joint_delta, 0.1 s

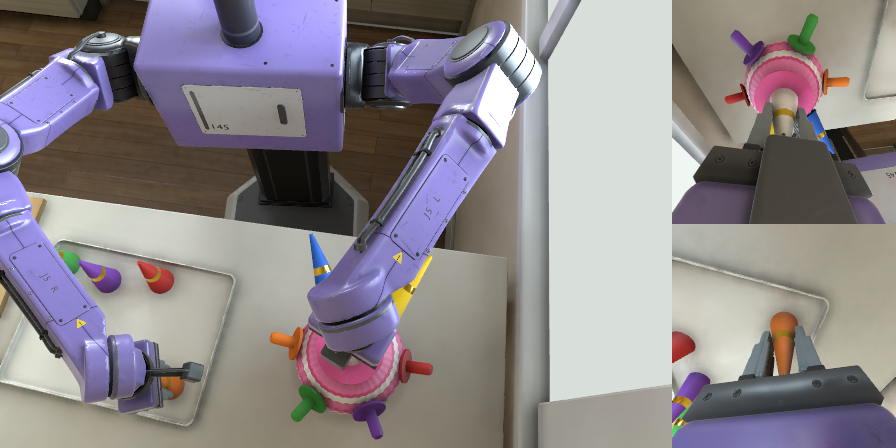R joints 120 18 54 74 98 91 -90, 582 -111 56, 0 0 -100, 97 26 0, 31. L joints 149 25 39 82 -5 -104 35, 528 196 217, 1 0 -100, -48 -88 -1, 33. Torso joints 667. Base. Camera 642 190 927, -38 -3 -93, -5 100 -1

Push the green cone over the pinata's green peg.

R520506510491510524481496 L496500498507495506499490 B500500500
